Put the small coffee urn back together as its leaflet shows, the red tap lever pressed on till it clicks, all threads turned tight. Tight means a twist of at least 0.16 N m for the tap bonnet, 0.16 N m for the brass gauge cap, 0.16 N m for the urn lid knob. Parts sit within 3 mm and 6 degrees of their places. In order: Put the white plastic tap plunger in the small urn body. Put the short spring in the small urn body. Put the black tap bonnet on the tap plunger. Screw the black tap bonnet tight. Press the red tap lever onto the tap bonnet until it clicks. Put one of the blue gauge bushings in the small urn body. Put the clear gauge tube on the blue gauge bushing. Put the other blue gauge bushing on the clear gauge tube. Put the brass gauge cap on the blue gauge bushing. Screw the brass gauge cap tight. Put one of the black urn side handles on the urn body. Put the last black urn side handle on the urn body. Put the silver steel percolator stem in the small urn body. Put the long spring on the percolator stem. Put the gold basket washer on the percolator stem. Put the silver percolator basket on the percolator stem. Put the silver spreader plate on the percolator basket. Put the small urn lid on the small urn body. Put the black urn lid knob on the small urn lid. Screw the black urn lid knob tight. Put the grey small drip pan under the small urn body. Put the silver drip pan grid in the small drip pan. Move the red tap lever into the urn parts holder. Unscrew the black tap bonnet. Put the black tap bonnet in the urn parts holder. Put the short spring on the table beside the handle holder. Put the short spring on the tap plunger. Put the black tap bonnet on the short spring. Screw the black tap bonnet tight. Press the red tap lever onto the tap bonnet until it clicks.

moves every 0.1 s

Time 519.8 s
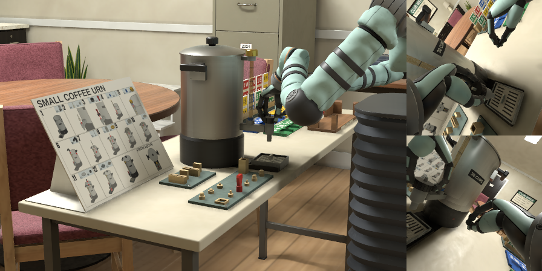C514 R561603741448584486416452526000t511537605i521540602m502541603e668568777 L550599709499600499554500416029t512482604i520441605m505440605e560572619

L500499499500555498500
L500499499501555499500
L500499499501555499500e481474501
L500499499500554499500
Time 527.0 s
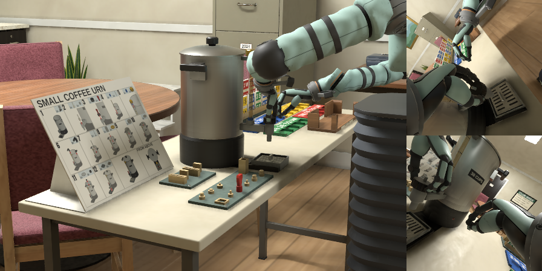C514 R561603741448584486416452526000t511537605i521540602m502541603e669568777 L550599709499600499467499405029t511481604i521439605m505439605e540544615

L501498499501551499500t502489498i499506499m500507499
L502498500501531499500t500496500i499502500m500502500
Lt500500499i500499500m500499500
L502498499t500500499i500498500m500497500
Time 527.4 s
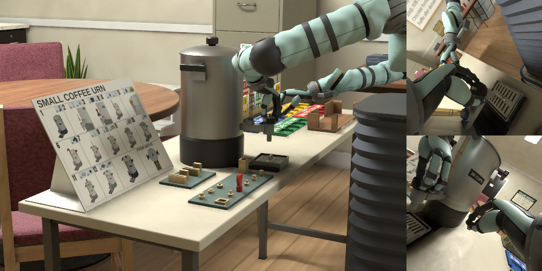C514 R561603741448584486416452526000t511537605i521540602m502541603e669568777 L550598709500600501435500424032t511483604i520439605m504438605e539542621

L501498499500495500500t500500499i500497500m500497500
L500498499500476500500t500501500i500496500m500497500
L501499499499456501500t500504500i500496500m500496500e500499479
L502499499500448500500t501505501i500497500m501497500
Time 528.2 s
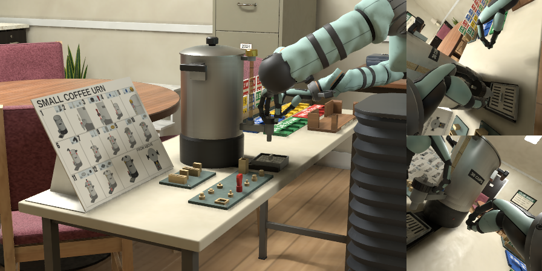C514 R561603741448584486416452526000t511537605i521540602m502541603e668568777 L550598708501600499554498416043t512488605i520434605m505433605e544551615

L500498501501446502500e524537529
L500498500500446502500
L501498500500445502500t500497500i500503500m500503500
L501497501500445502500t500495500i500505500m500505500
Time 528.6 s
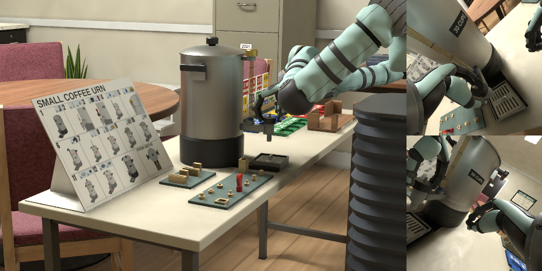C514 R561603741448584486416452526000t511537605i521540602m502541603e668568777 L550598709501600500599499483040t512487605i520435605m505434605e557568630

L501497501500450502500i500505500m500505500e577542550
L502500499499468502500t500495500i499506500m500505500
L503502497498487502500t501500500i500505500m500505500
Lt501497499i499503499m500503499
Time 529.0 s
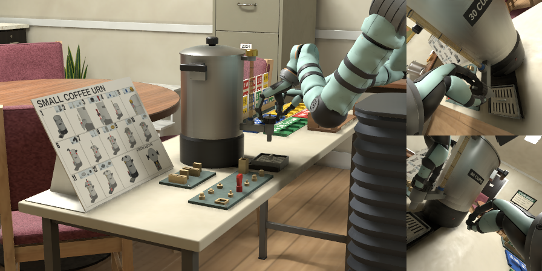C514 R562603741448584486416452526000t511537605i521540602m502541603e668568777 L550598709500600499598500522033t513483605i521438606m505437606e580579644

Lt501491498i499506499m500506498
Lt501485496i498508498m500508497
Lt501485497
L501499499500503500500t501485497i498510498m500508498
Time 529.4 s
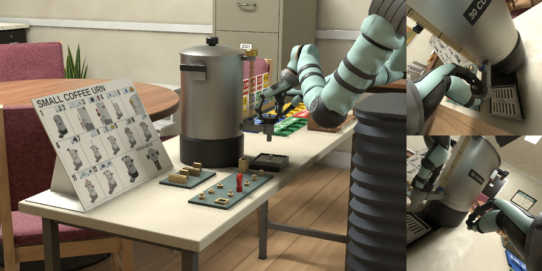C514 R561603741448584486416452526000t511537605i521540602m502541603e668568777 L550598709500600499598501521030t513481604i520439605m505438605e580579644

L500498500501523500500
L501498499500544500500t500488497i499509498m500507498
L501499498499552499500t502487497m500509498
L501499498499554498500t501486497i499510498
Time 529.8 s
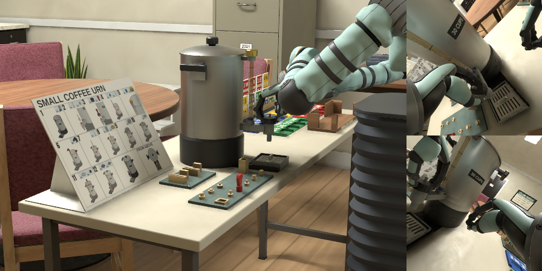C514 R561603741448584486416452526000t511537605i521540602m502541603e668568777 L550599709498600499591501458030t513481604i520439605m505439605e557568630

L501499498500555498500
L502499499500556498500
L502499499500556498500
L502499498500555498500
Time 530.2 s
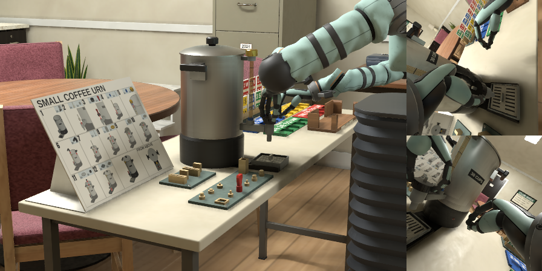C514 R561603741448584486416452526000t511537605i521540602m502541603e669568777 L550599709499600498529499404030t512481604i520439605m505438605e544551615

L502499498500555498500
L501499498500555499500
L500499499501554499500
L501498499501550499500t502489498i499506499m500507498
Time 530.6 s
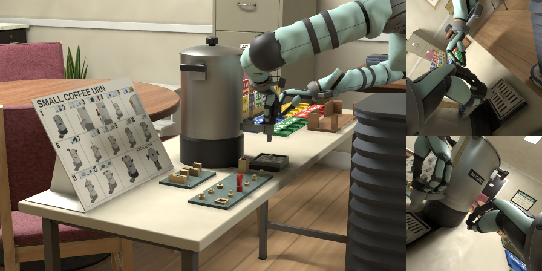C514 R561603741448584486416452526000t511537605i521540602m502541603e669568777 L549599709499600500450499414030t512481604i520440605m505439605e538539617

L502498499501531499500t500496500i500502500m500502500
Lt499500500i500499500m500499500
L502498499t500500499i500498500m500498500
L501498499500495500500t500501500i500497500m500497500
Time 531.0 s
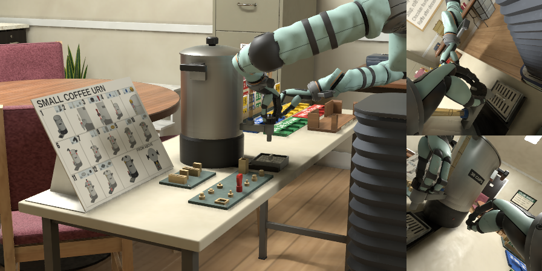C514 R561603741448584486416452526000t511537605i521540602m502541603e669568777 L550598709499600501436500423033t511484604i520438605m505437605e539540621

L500498499499476500500t500501500i500497500m500497500
L501499499499456500500t501504500i500496500m500495500e499496481
L502498499500448500500t501504500m500497500
L502498499501447500500i500498500m500499500
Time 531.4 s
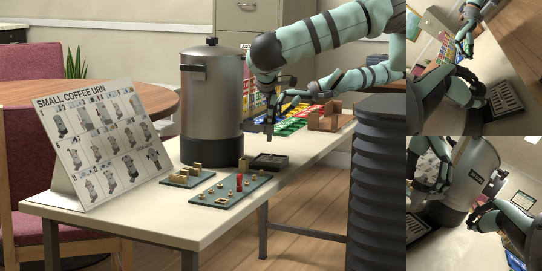C514 R561603741448584486416452526000t511537605i521540602m502541603e669568777 L550599708500600498495498400041t512487604i520434605m505433606e538539615

L501498500501447501500t501502500
L500498501501446501500
L500497501501445502500
L500498501500445502500
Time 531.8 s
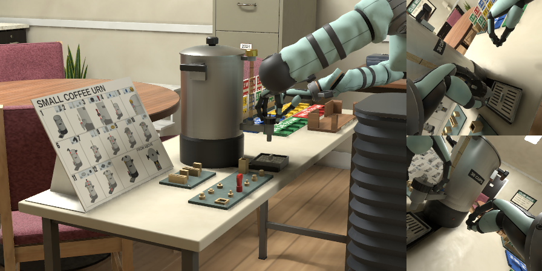C514 R561603741448584486416452526000t511537605i521540602m502541603e668568777 L550598709501600499570499429042t512488604i520434605m505433606e544552618

L500498501500446502500
L501498500500446502500t500497500i500503500m500503500
L501498500499446502500t500495500i500505500m500505500
L501498500499450502500t500495500i500505500m500505500e574550547
